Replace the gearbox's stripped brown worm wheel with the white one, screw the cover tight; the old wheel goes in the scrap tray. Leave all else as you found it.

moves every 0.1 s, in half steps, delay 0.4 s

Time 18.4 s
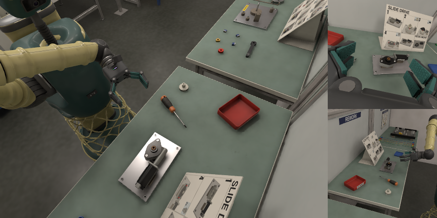C556 R466638359560538429423504437112e363567313

hold
R500498500
R500490500e500490500
R500482502e502480500
R500474502e502472500
R500466500e500464500
R500456500e498458500
R500450502e496456501
R500448502e494456501
R500456500e498460500
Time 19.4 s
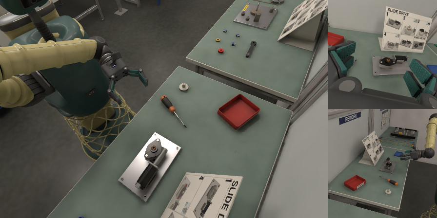C556 R466633359560538429423504437112e363560313

R500460500e500460500
R502460500e500460500
R502458500e500460500
R500462500e502460500
R500460500e500458500
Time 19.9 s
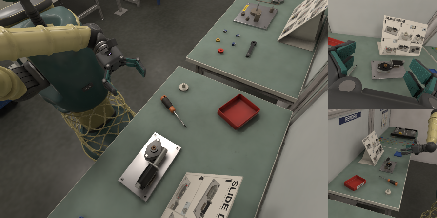C556 R465620359560538429423504437112e362549313

R500458500e500460500
R500460502e500460500
R500462502e502460500
R500460500e500460500
R500458500e498458500
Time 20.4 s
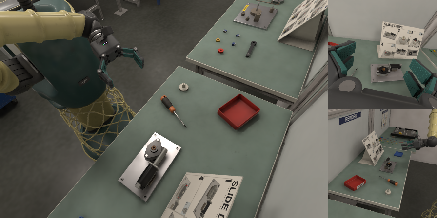C556 R466609359560538429423504437112e362537313

R500460500e502460500
R500460500e502460500
R502458500e500458500
R500458502e500458500
R500460502e500460500
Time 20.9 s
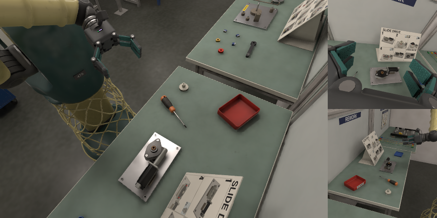C556 R466597359560538429423504437112e362526313

R500460500e500460500
R500458500e500458500
R500460500e502458500
R500460502e502458500
R500466502e504462501
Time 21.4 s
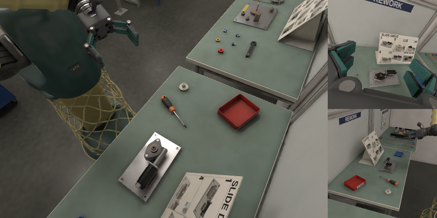C556 R466586359560538429423504437112e362514313

R502474500e506466499
R502484500e506478499
R500492500
hold
hold
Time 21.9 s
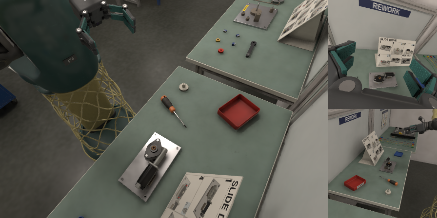C556 R465576359560538429423504437112e363504313

hold
hold
hold
R502500500500500502500
R502502500499498504500
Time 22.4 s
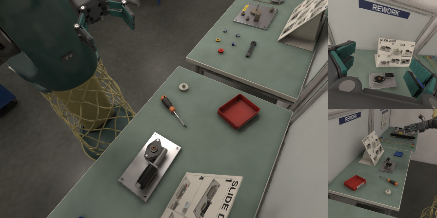C556 R466574359560538429423504437112e363503313

R504506501497498506500
R506510501496498510500e511506496
R508512501496496513500e512510492
R510516500495494515500e512510492
R510518500495492517500e514510492
R512520502495492519500e516512491
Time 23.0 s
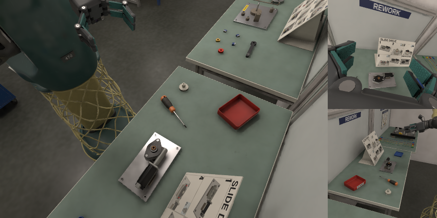C556 R466575358559539429423500436112e364503313

R514522502494490523500e518516491
R514526500494488525500e520520489
R514530500491486527500e522520490
R516532501491484529500e524522490
R518534503493484531500e526524488
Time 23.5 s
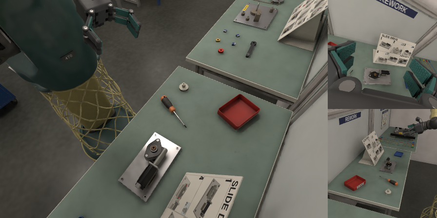C556 R469580359557545431429484431112e369507311

R519538505492482533500e528526489
R519540505492480535500e530528489
R519542505492476535500e529530487
R517542507494474535500e525530484
R517546507493474537500e529534487
